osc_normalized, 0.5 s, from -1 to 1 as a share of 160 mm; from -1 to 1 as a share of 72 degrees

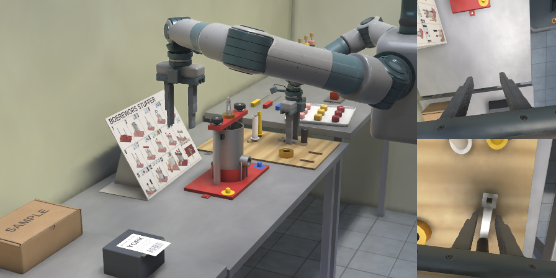R 543 -457 14, 0 0 -100, -16 -99 0, 37. L 598 369 314, 0 0 -100, -100 3 0, 57. Camera -261 1982 884, 41 -85 -32, -90 -43 0

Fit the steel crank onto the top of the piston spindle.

[0.004, 0.005, 0.138, 0.000, 0.002, 0.036, 0.99, 0.000, 0.000, 0.000, 0.000, 0.000, 0.000, 0.11]
